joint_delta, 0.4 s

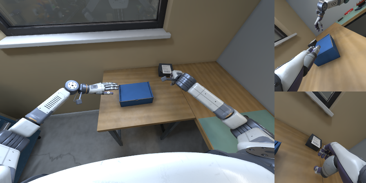R joints 23 49 -31 116 9 -73 59, 579 -311 998, 28 -8 -96, 92 -27 29, 36, tips 15 21 124, 21 72 125, 4 72 125, -13 73 121, -27 75 109. L joints 38 45 -48 85 106 -53 -66, 553 158 930, 9 -33 -94, -25 90 -34, 29, tips 55 -104 74, 27 -143 96, 4 -153 102, -17 -145 97, -39 -121 88. Torso joints 797. Base. Head -7 52. Camera 125 -8 1501, 61 -7 -79, -12 -99 0

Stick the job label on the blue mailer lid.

R431459503424247691594499t500500500i500500500m500500500r500499500l500500500 L500500500499501499499501i500500500m500500500r500500500l500498497 B500500500
